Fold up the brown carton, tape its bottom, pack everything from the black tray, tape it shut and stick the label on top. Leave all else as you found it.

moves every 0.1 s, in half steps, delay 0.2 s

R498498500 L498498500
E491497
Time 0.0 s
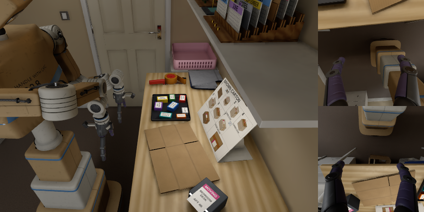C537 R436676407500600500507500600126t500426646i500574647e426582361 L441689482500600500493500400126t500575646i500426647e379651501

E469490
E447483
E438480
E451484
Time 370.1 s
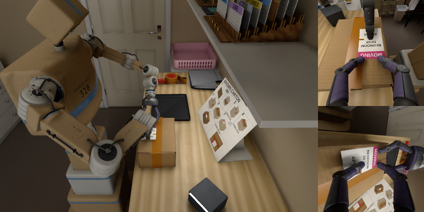C537 R481685442502574567501433574030t500476646i500523646e453628348 L482690459498564423400500503031t500524646i500477647e447640553

hold
R498500500 Lt500502500
hold
R498502498
R498502498 Li500499500
R496504498
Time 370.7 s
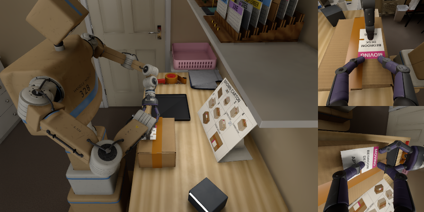C537 R481685442502574567501433574030t500476646i500523646e453628348 L482690459498564423400500503031t500524646i500477647e447640553

R496504500
R498504500e504496504
R498496500e502500502 L498498500500500500500
hold
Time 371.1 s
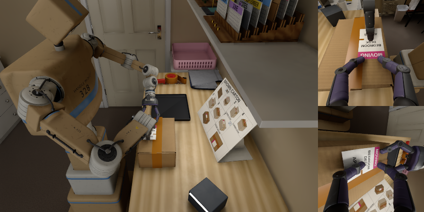C537 R481686442502574567501433574028t500478646i500523646e453628348 L482690459498564423400500503031t500524646i500477646e447640553

Rt500497500 Lt500501501i500501500
Rt500499500
Rt500499500
hold
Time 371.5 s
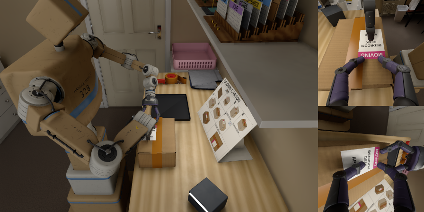C537 R481686442502574567501433574030t500476646i500523646e453629348 L482689459498564423400500503031t500524646i500477647e447641554

hold
Lt500500501
R498500500 Lt500500501
Lt500500499
R498500498 Lt500500499
R498500496
R498500494
R496500490t500498501 Li500499500
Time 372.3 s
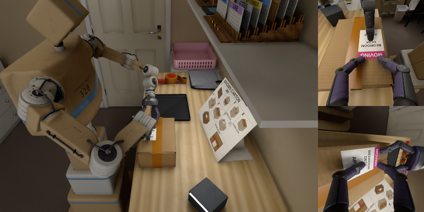C537 R481686442502574567501433574029t500478645i500523646e453629348 L482690459498564423400500503030t500524646i500477646e447641553

R496500484t500497501
R498498480 L498500498
R498498478t500496501
R498498478
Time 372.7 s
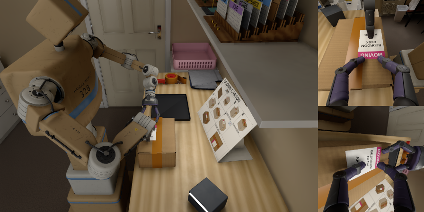C537 R481686439502574567501433574028t500478646i500523646e451628346 L482690459498564423400500503031t500524646i500477646e447641553

R498500476500500502500t500495501 Lt500499500
R498500480
R498500484
R498498490t500494502 Lt500499501
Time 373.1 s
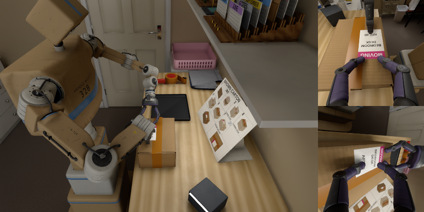C537 R481686434501574567502433574028t500478645i500523646e450628343 L482690459498564423400500503031t500524646i500477646e447641553

hold
R498500498t500494502 L498502498
L498502498
Lt500499500
Rt500493501
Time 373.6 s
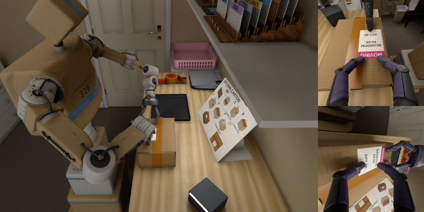C537 R481686433501574567502433574028t500478646i500523646e449627342 L482690459498564423400500503030t500523646i500477646e447640553

R498498498t500488501i500504500 L498500498t500504500i500496500
R498488494t500475500i500515500 L498488500t500517499i500485500
R498474488500502500500t500473500 L500470504500498498500t500520499
R500458476502510508500t500475499 L504444522496492498500t500512499
R501446466506520518500t500485499 L509426544492488500500t500502500
R507444456512530528500t500501500 L515424572490482500500t500498500
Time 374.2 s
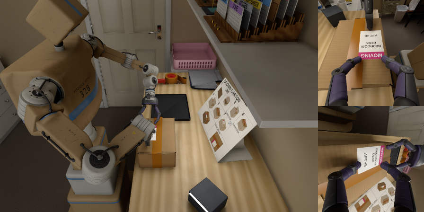C537 R481683431501574567503433574061t500458646i500535646e449625339 L482686460499564423400500502059t500540646i500465647e447639556

R511454450517538536500t500510501 L520432590490478500500
R513462448517542540500t500511501 L524436600488478500500t500499500
R513464446517544542500t500507500 L526436602488482500500
R513464446519546542500t500504500 L526434602490484500500
